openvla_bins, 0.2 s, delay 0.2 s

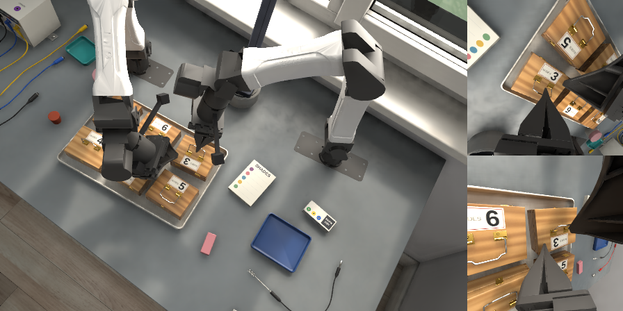R -145 -3 936, 47 45 76, 85 1 -53, 0. L -87 -18 923, -33 46 82, -94 -17 -29, 0. Camera 913, 10 -41 -91

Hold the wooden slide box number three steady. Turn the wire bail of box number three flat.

128 128 128 128 128 128 0 129 127 134 128 128 128 0
